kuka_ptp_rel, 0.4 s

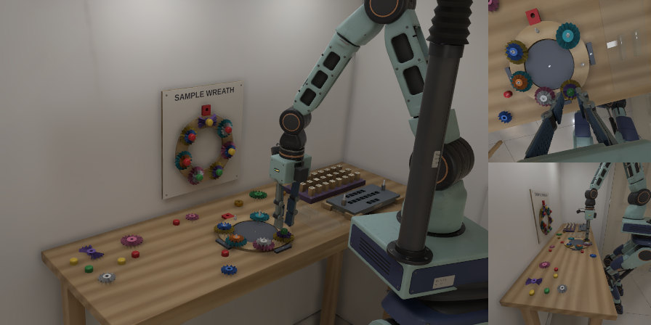R joints -28 23 11 130 -10 26 26, 325 222 847, 3 1 -100, 35 -94 0, 29. Torso joints 328. Base. Camera -856 788 1490, 88 -33 -35, -33 -94 5

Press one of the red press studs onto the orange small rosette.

PTP_REL {A1 -8.60, A2 3.02, A3 -0.19, A4 -6.90, A5 -0.03, A6 4.57, A7 14.95}
GRIP(32.2)
SET_torso({t1 1.6})
